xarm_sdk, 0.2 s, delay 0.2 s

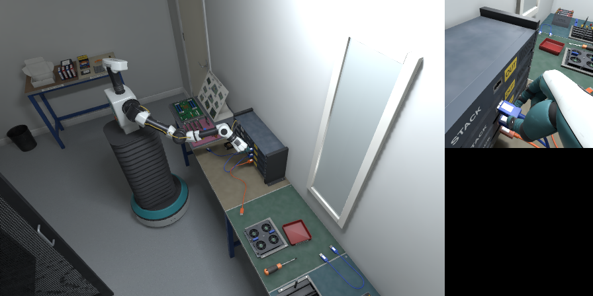R 557 -709 188, 52 -5 -85, -2 -100 4, 7, tips 17 31 124, 16 60 125, 7 45 63, -10 43 56, -22 42 51. Base. Camera -246 -1814 1564, 34 63 -70, 84 -53 -6
arm.set_servo_cartesian([557.1, -709.5, 188.3, 177.0, -31.3, 0.5])
arm.set_gripper_position(61)
arm.move_thumb(16.9, 30.7, 123.9)
arm.move_index(15.7, 60.2, 124.7)
arm.move_middle(6.8, 45.1, 62.5)
arm.move_ring(-9.9, 43.0, 55.7)
arm.move_little(-21.7, 42.0, 50.7)
base.move(0.0, 0.0, 0.0)

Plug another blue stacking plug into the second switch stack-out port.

arm.set_servo_cartesian([568.5, -705.8, 187.5, 177.1, -31.7, 0.8])
arm.set_gripper_position(0)
arm.move_thumb(18.5, 62.2, 110.7)
arm.move_index(21.7, 30.0, 109.5)
arm.move_middle(6.7, 45.1, 62.6)
arm.move_ring(-10.1, 43.3, 55.4)
arm.move_little(-21.3, 42.0, 50.7)
base.move(-0.1, 0.0, 0.0)
